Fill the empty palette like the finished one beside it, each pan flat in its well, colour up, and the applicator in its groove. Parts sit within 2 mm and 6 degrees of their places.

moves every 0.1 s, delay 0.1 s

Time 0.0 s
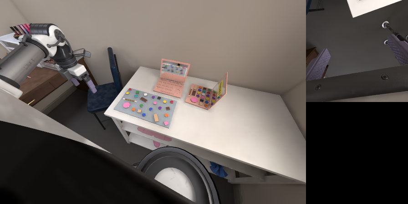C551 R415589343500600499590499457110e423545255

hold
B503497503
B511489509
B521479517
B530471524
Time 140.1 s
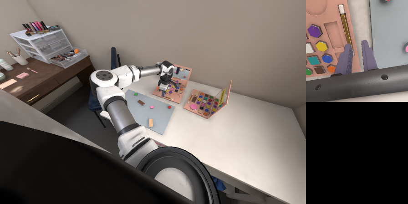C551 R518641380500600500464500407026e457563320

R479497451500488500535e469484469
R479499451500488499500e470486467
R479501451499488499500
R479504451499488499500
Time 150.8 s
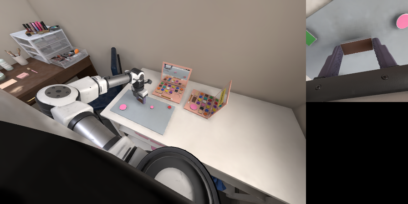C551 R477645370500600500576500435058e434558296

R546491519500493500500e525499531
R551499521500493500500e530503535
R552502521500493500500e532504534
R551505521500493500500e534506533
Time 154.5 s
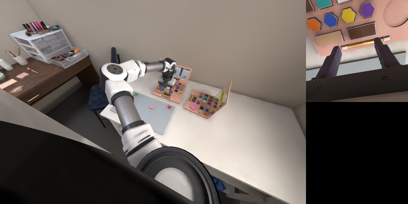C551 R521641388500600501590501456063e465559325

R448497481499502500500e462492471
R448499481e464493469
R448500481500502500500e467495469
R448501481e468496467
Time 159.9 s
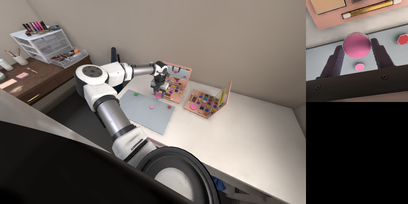C551 R512641378500600500589500454052e452555314

R556505515
R555507514e542510526
R552509514501499500500e544510524
R543510511e536511518
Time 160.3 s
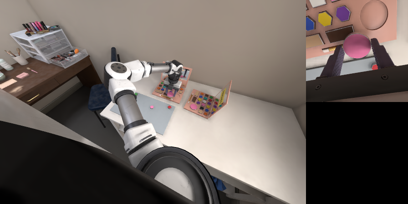C551 R535643384500600500589500455052e468559326

R530510508500499500500e526511512
R515506504e514505506
hold
hold
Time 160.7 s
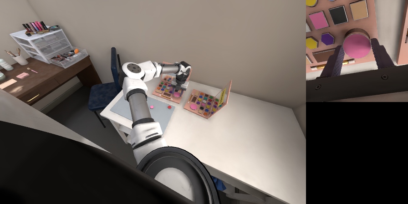C551 R546646387500600500590500456052e479563332

hold
hold
R500504500494500503500
R499507500488500506500
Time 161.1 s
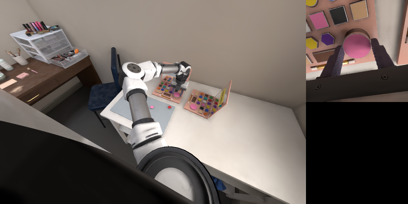C551 R546646387500600500590500456052e479563332

R500509499489500506500
R500508499
R500504500
R500502501
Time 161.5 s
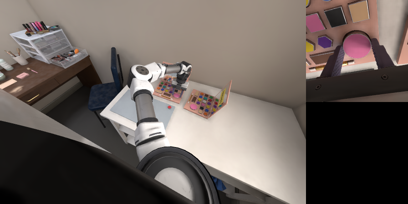C551 R546649387494599488590500456052e486567334

R501501502
R501501502502500499500
R500501502505500498500
R500501500507500496500
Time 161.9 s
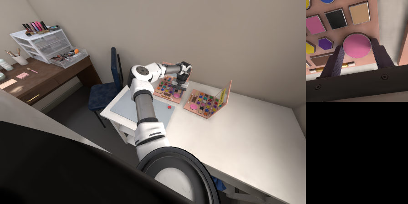C551 R546650387495599490590500456052e487568334

R500502500507500496500
R500502500507500496500
R500501500
Re498497499
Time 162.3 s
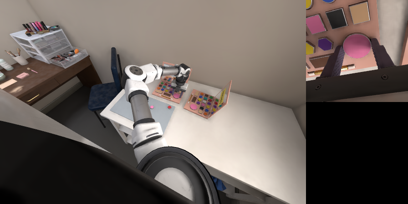C551 R546651387499600500590500456052e481566333

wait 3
R500500500500500500510
R500500500500500500504
hold
hold
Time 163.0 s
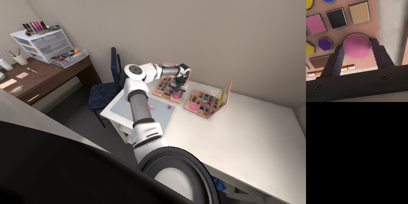C551 R546650387500600500590500456052e480565332

hold
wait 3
R500491500
R500481498500500500514
R501468492e494480495
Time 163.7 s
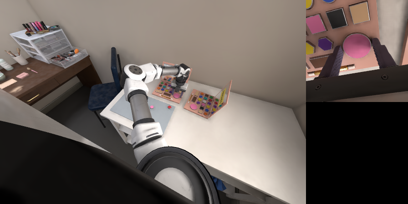C551 R546649387500600500590500456056e480565332

R503462482e491473492
R509466469e491472491
R516477457e493475491
R521485451
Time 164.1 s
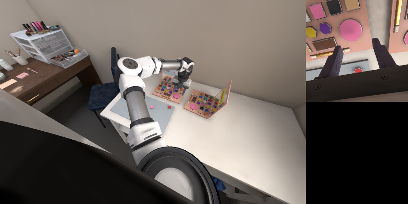C551 R547636380500600500590500456056e477556329

R522487450
R521487451e498492497
R520488454500500499500e498500499
R516491464
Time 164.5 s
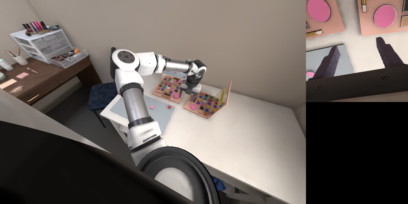C551 R556631361499600500590501456070e476549327

R511494475
R506497487
hold
hold
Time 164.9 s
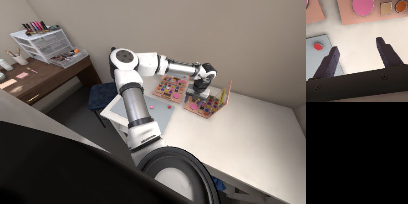C551 R561628349500600500590500456070e476548327

hold
hold
hold
hold
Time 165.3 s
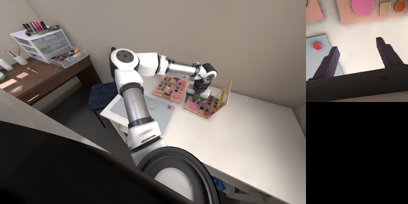C551 R561628349500600500590500456070e476549327

hold
hold
hold
hold
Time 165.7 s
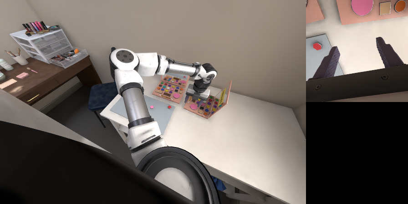C551 R561628349500600500590500456070e476549327

done
